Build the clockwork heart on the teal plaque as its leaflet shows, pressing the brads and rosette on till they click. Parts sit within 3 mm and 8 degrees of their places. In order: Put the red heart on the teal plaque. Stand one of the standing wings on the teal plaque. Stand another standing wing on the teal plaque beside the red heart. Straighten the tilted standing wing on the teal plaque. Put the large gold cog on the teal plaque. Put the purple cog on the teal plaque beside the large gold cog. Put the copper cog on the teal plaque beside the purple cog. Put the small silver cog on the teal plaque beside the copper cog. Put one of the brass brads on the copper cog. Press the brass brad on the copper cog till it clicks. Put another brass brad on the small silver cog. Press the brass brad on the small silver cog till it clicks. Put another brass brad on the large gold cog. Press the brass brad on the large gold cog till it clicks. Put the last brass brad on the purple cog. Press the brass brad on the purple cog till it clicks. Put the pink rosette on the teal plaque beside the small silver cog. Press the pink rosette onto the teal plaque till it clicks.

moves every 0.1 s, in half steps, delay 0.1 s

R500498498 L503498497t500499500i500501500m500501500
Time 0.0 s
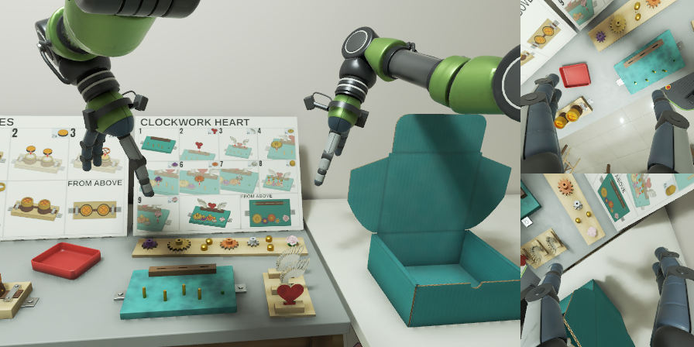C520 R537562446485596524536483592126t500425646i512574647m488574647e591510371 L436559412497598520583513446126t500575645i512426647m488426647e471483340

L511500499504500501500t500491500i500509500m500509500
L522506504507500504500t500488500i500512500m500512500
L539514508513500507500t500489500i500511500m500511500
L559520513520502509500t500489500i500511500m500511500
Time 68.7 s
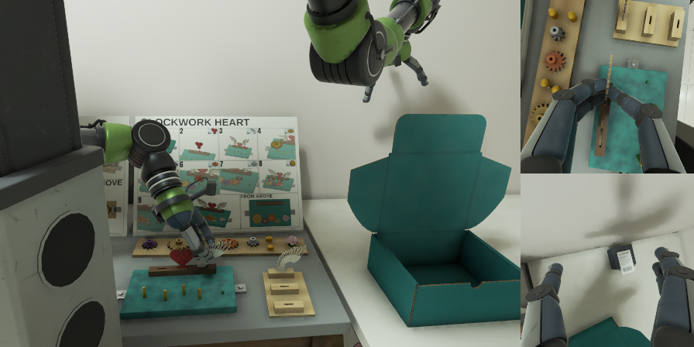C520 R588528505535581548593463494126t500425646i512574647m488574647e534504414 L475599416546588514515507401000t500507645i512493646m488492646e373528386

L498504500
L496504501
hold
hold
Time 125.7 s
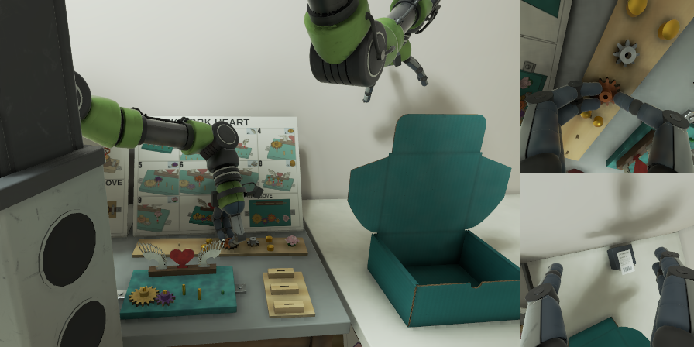C520 R588528505535581548593463494126t500425646i512574647m488574647e534504413 L484612445500600500545500411015t500517629i512485630m488484630e412524412

hold
Lt500500501i500500501m500505500
Lt500499499i500501499m500500499
Lt500498498i500502498m500501499
Lm500500499
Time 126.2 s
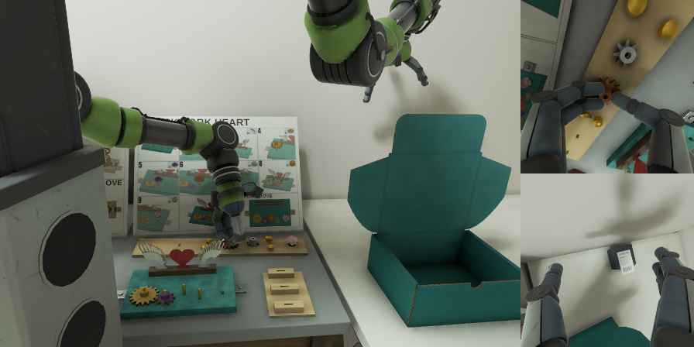C520 R588528505535581548593463494126t500425646i512574647m488574647e534504413 L484612445500600500545500411008t500514630i512488631m488489631e412524412

Lt500497499i500502499
Lt500498500m500501500
hold
hold
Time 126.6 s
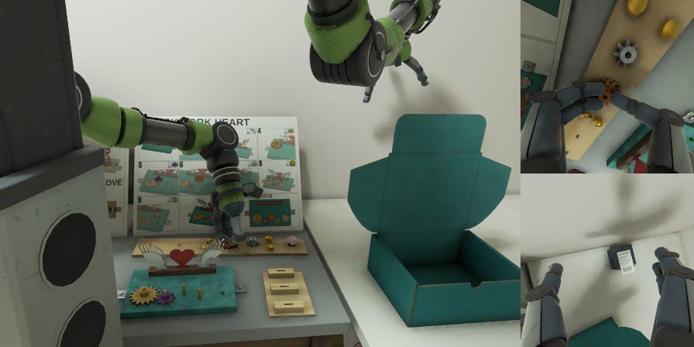C520 R588528506535581548593463494126t500425646i512574647m488574647e534504413 L484612445500600500545500411007t500513629i512489630m488489630e412524412

L499504498
L499508498
hold
hold
L498502500m500502499
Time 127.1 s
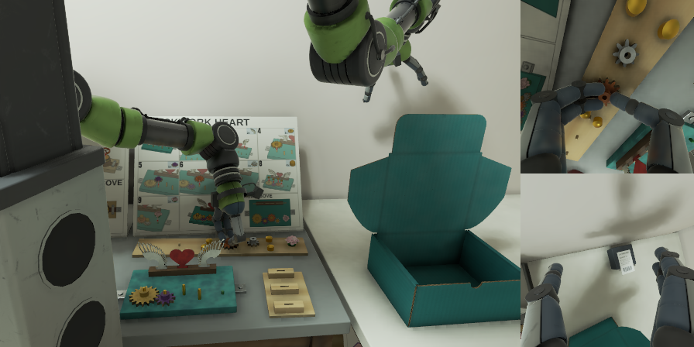C520 R588528505535581548593463494126t500425646i512574647m488574647e534504413 L484612445500600500545500411007t500512628i512488630m488488630e412524412

L498494500
L498474500
L497448495t500498499
L491420477502502499500
L486402457503504497500
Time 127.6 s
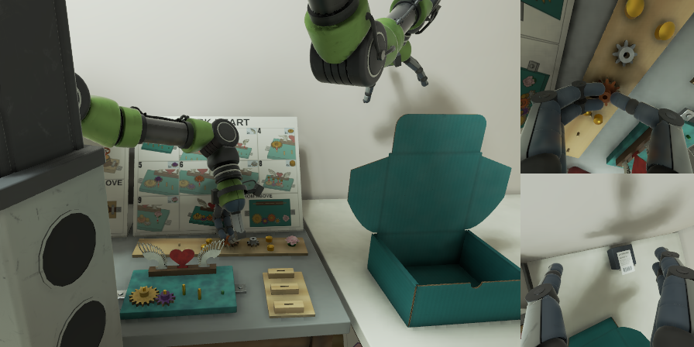C520 R588529506535581548593463494126t500425646i512574647m488574647e534504413 L484609445500600499545500411007t500512629i512489630m488489630e411525411

L475400429501504494500
L468406409501506494500
L461420393500508494500
L460432384501510496500
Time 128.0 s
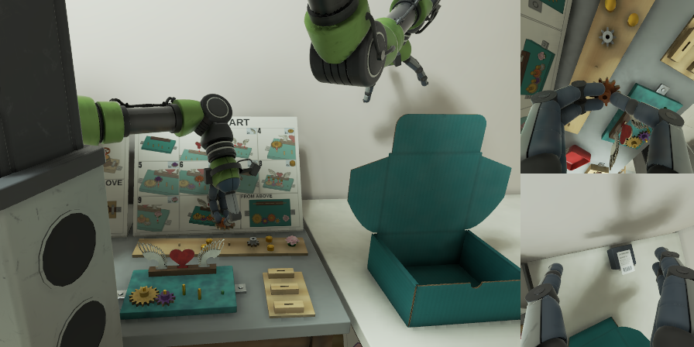C520 R588528505535581548593463494126t500425646i512574647m488574647e534504413 L482594437503600501543500410007t500512629i512488630m488489630e402528403

L456454375499512498500
L454476373500514500500
L450504372500516502500
L451530378499518504500
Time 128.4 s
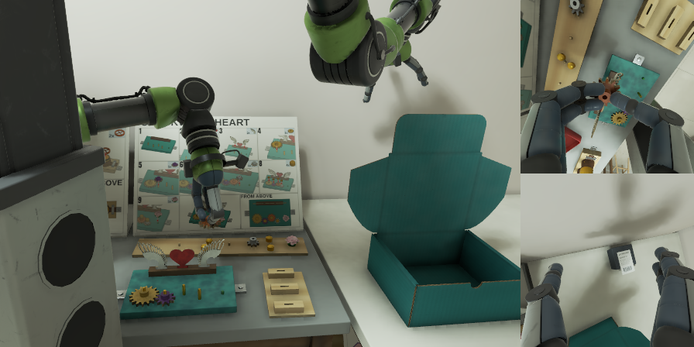C520 R588528505535581548593463494126t500425646i512574647m488574647e534504413 L476586418504600501538500407007t500512629i512488630m488489630e389529394

L455562395499514506500
L463584420498512508500
L474590450
L484578473
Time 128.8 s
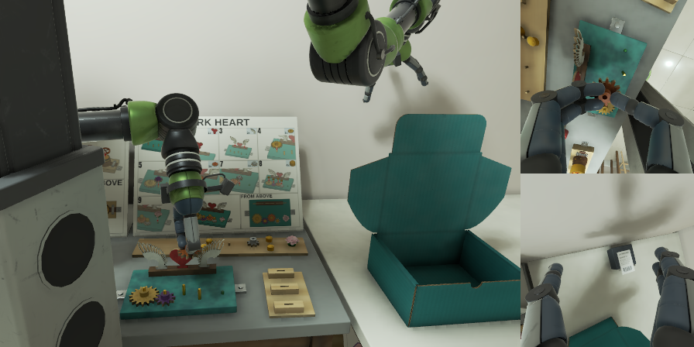C520 R588528505535581548593463494126t500425646i512574647m488574647e534504414 L469593400501600501530501405007t500512629i512488630m488489630e380529392

L491552487
hold
L497510497
hold
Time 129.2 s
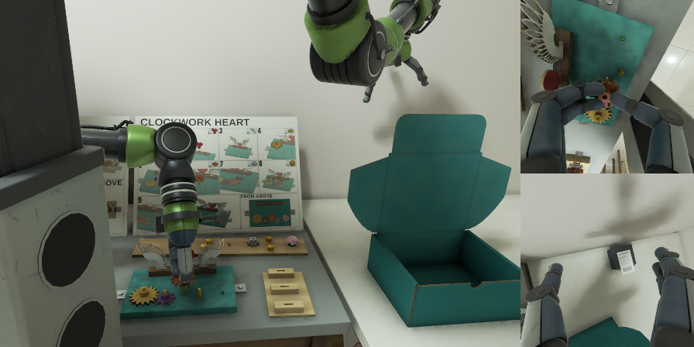C520 R588528506535581548593463494126t500425646i512574647m488574647e534504414 L467603397500600501528501404007t500512629i512488630m488489630e380529392

hold
hold
L499500498500498500500
L500502498500492500500
L500506498500490500500
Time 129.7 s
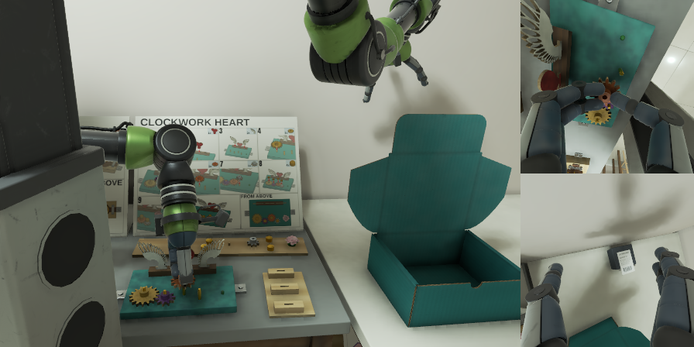C520 R588528505535581548593463494126t500425646i512574647m488574647e534504414 L467604397500600501529501404007t500512629i512488630m488489630e380529392

L499510498
L499512498
L498514500
L498514500
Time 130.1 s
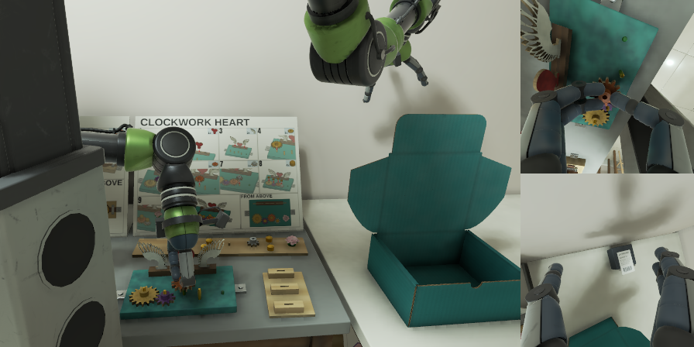C520 R588528505535581548593463494126t500425646i512574647m488574647e534504414 L467605397500600500533501405007t500512629i512488630m488489630e380529392

L498514500
L498514500
L498514500
L498516500
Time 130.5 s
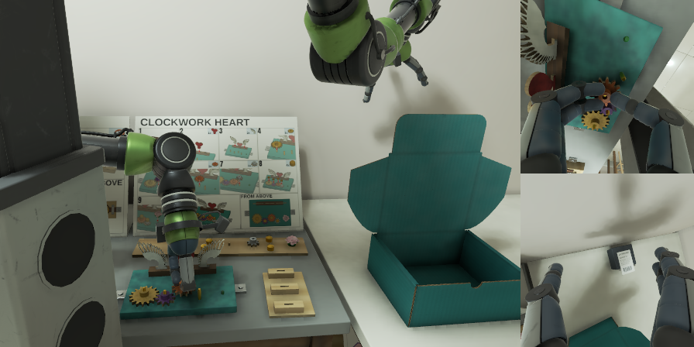C520 R588528505535581548593463494126t500425646i512574647m488574647e534504414 L467607397500600500533500406007t500512629i512488630m488489630e380529392

L499516498
L499512498
hold
hold
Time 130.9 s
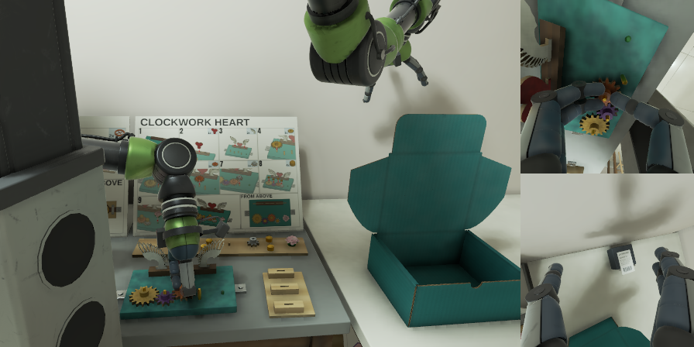C520 R588528505535581548593463494126t500425646i512574647m488574647e534504414 L467610397500600500533500406007t500512629i512488630m488489630e381529392

hold
Lt500499500
Lt500501500i500499500m500499500
Lt500504501i500497500m500497500
Li500496500m500496500
Lt500505501m500496500
Li500498500
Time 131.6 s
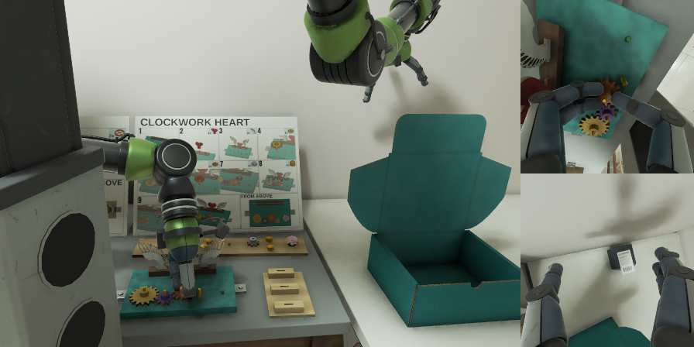C520 R588528505535581548593463494126t500425646i512574647m488574647e534504414 L467610397500600500533500406011t500514629i512486630m488486630e381529392

L498490500t500504501m500499500
L498470500
L502442499
L508414500t500499500
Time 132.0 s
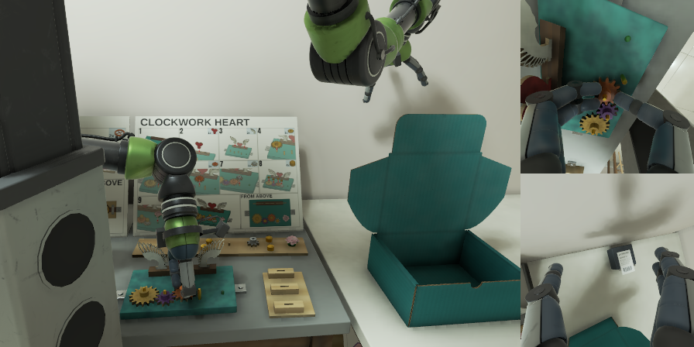C520 R588528505535581548593463494126t500425646i512574647m488574647e534504414 L467609397500600500533500406017t500518629i512484630m488484630e381529392

L522402510500496498500
L542402529501492496500
L558418556503484497500
L565440583502478499500
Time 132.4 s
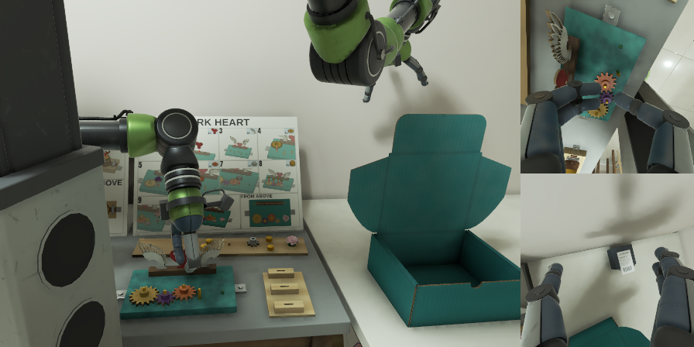C520 R588528505535581548593463494126t500425646i512574647m488574647e534504414 L470595399501600501534500406016t500517629i512484630m488484630e381529392

L566464604502474499500
L563484615502472499500
L560500619502472499500
L560512619500472500500
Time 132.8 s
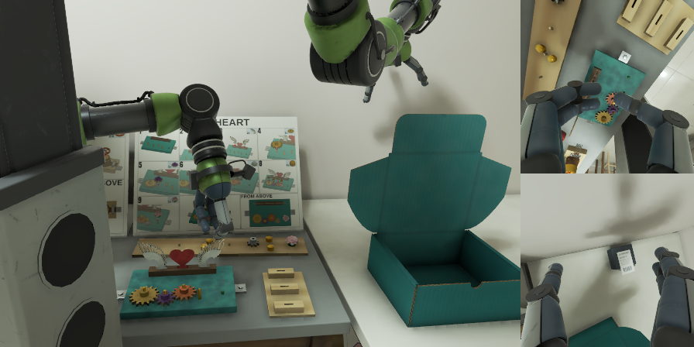C520 R588528506535581548593463494126t500425646i512574647m488574647e534504414 L481588413502600502546501411016t500517629i512484630m488484630e391529395

L560520619498474500500
L560528619498474501500
L556540611498478501500
L547558599500480502500
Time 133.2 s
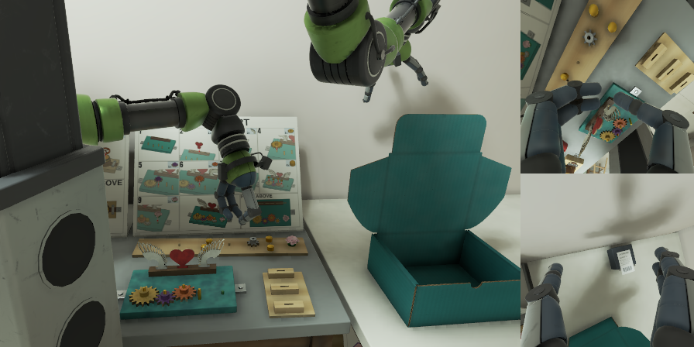C520 R588528505535581548593463494126t500425646i512574647m488574647e534504413 L492591434501600500560500420016t500517629i512484630m488484630e408526406

L532568576500484500500
L517570548
L505556522
L500534508
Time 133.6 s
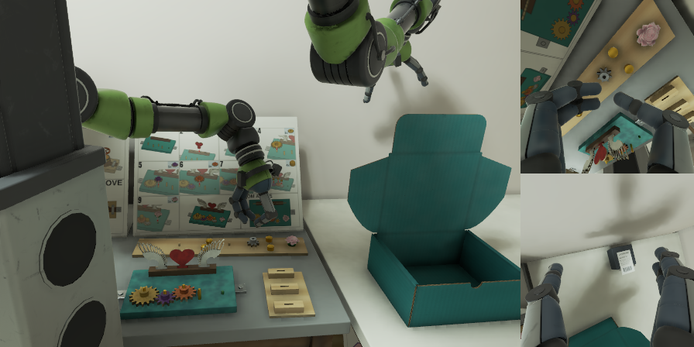C520 R588528506535581548593463494126t500425646i512574647m488574647e534504413 L498600446500600499566500425016t500517629i512484630m488484630e416523413

L498514501
L498504500500500500500
hold
hold
